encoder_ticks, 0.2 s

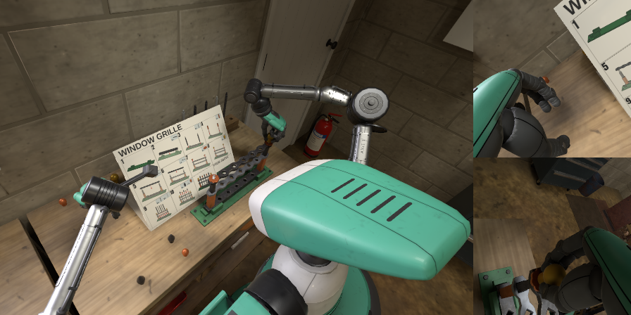R joints -13 141 29 99 124 -112 162, 436 -335 214, -1 2 -100, -69 -72 0, 10, tips 15 34 124, 24 60 125, 6 58 125, -9 41 58, -20 35 59. L joints 127 69 -90 119 79 -79 50, 523 235 213, 1 -2 -100, -100 1 -1, 39, tips 15 -20 124, 24 -74 126, 7 -74 125, -10 -40 66, -21 -39 59. Torso joints 158. Base. Camera 98 321 815, 41 -57 -71, -71 -69 15
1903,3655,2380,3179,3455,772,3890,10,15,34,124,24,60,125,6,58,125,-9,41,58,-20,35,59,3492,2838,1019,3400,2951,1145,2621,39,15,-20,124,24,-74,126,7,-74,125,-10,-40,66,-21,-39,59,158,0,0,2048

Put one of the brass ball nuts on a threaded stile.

1931,3617,2403,3251,3362,795,3774,0,15,35,124,24,59,125,6,57,125,-10,41,58,-19,35,59,3494,2838,1020,3401,2952,1143,2621,39,15,-20,124,24,-74,126,7,-74,125,-10,-41,65,-21,-38,59,157,0,0,2048
